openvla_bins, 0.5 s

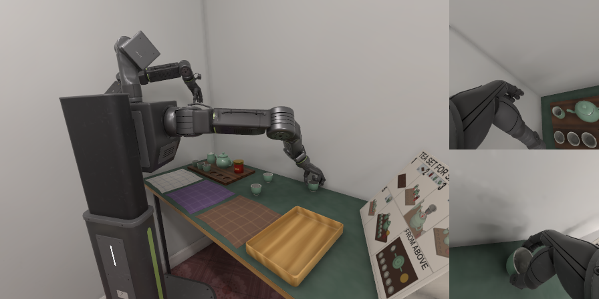R 424 165 990, 7 96 27, 99 -2 -17, 40, tips 13 12 104, 20 64 106, 5 65 105, -9 34 51, -18 33 46. L -158 -285 1225, 6 96 27, -30 27 -91, 81, tips 13 10 103, 18 -89 104, 3 -90 105, -11 -90 102, -24 -88 86. Base. Camera 483, -6 -96 -27

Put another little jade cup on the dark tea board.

125 107 122 128 128 128 82 127 127 128 128 128 128 128 129 128 128 129 126 128 129 127 128 128 128 128 128 128 255 128 128 128 128 128 128 128 128 128 128 128 128 128 128 128 128 128 128
